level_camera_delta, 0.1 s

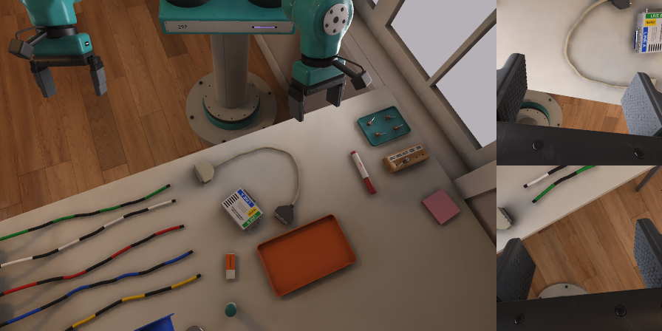R -340 543 380, 5 78 -62, -100 1 -6, 94. L 170 569 368, 11 89 -44, -88 -12 -47, 90. Camera 821, 4 93 37, 100 -4 0

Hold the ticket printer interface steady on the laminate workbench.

R500500500500500500500 L477522462501498499500
